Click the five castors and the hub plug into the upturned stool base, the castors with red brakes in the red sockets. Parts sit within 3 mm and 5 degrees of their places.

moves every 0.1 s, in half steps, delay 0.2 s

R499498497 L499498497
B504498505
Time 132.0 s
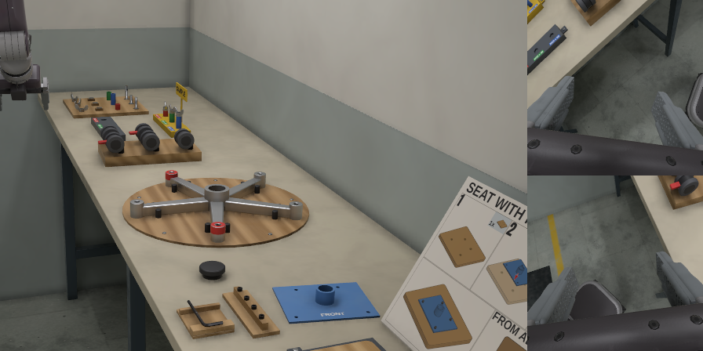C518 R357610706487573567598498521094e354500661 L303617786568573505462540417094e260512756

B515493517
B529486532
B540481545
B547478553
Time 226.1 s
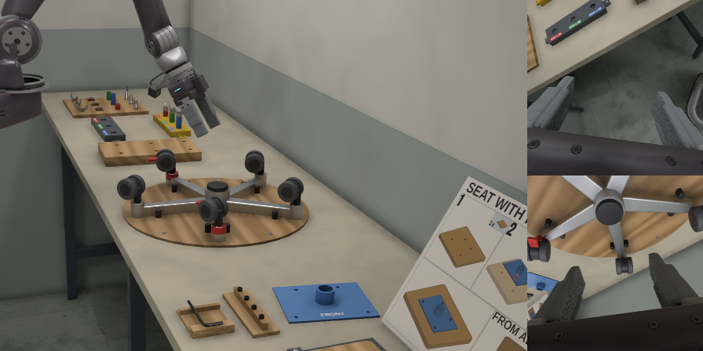C518 R468618698550585485527500596078e409507695 L301618807564573522485540410094e268512767

done
